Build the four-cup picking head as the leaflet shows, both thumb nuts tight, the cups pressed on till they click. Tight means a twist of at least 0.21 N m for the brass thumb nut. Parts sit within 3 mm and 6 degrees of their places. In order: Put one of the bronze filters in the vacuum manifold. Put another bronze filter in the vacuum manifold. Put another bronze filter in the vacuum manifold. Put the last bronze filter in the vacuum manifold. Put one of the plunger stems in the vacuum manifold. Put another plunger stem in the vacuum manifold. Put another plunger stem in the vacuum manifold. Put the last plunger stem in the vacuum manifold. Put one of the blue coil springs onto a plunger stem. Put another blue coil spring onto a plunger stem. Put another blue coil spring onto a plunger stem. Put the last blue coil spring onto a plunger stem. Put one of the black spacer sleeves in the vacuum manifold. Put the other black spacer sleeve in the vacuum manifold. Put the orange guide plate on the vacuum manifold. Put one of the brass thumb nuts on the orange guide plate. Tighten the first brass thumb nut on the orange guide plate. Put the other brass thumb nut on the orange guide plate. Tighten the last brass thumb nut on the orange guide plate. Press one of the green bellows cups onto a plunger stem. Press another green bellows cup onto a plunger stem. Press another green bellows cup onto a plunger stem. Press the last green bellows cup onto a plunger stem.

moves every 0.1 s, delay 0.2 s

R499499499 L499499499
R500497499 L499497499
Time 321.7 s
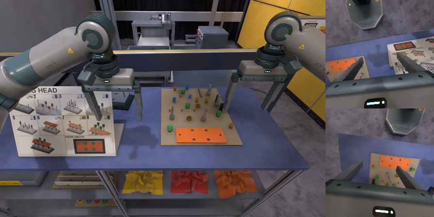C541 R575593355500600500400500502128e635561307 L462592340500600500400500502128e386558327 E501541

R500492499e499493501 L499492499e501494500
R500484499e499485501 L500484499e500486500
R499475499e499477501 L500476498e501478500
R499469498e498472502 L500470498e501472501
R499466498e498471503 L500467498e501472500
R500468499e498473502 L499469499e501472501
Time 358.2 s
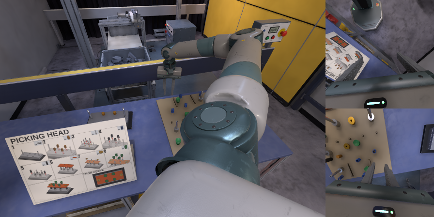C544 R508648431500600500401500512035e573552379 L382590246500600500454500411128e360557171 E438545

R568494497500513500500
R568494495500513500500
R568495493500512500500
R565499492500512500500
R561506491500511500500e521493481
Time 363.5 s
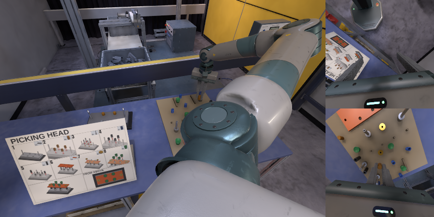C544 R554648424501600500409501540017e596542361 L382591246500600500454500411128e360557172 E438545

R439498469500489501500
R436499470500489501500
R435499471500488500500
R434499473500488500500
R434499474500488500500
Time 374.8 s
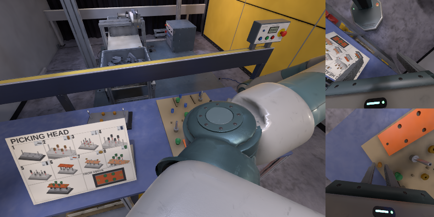C544 R594670385500600499412500547035e618542331 L382591247500600500454500411128e360557172 E438545

hold
hold
hold
R500499499500500500465
hold
hold
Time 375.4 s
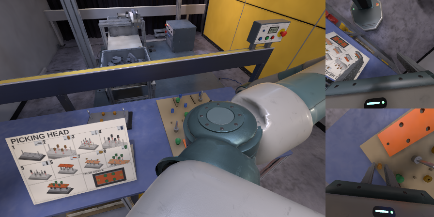C544 R594674385500600500412500547035e618543333 L382591247500600500454500411128e360557172 E438545

hold
R501498499
R501491499
R501482499
R501465498e505481485
R499451498e505474481
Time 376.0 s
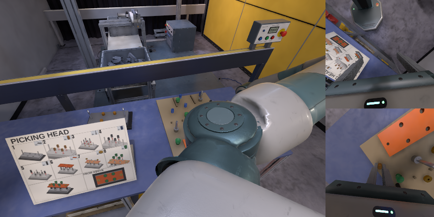C544 R594673385500600500412501547017e618543332 L382591247500600500454500411128e360557172 E438545

R491443499501498500500e503468481
R482446499500497501500e500470487
R477460500500496501500e497479496
R478476500e497489501
R485489500500497500500
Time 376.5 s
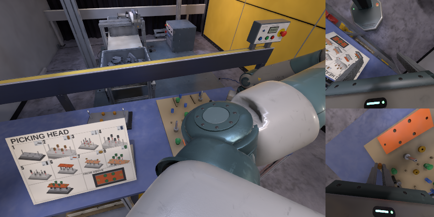C544 R592654385501600500411500545017e619532326 L382591247500600500454500411128e360557172 E438545

hold
R498498499500499500500
hold
hold
hold
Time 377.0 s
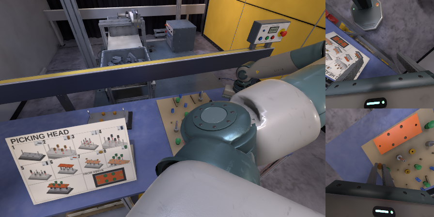C544 R586649385500600500409500542017e618529326 L382591247500600500454500411128e360557172 E438545

R493499499500499500500
R484499500500498500500
R467499501500495500500
R453499502500492500500e488504526
R440499502500490500500e484506533
